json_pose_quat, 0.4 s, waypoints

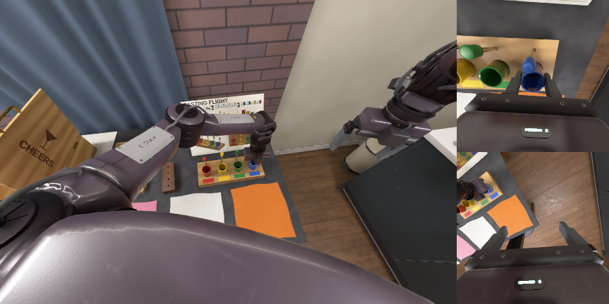R 438 -266 405, 0 0 -100, 0 -100 0, 110. L 527 -13 66, 1 0 -100, 36 -93 0, 45. Base. Camera 125 15 750, 53 14 -84, 25 -97 0
{"right": {"position": [0.438, -0.266, 0.405], "rotation": [0.001, -1.000, 0.000, 0.001], "gripper": 0.110}, "left": {"position": [0.527, -0.013, 0.066], "rotation": [0.002, 0.983, 0.184, 0.004], "gripper": 0.045}, "base": [0.000, 0.000, 0.000]}

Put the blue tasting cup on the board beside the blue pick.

{"right": {"position": [0.438, -0.267, 0.405], "rotation": [0.001, -1.000, 0.000, 0.000]}, "left": {"position": [0.527, -0.013, 0.057], "gripper": 0.041}}
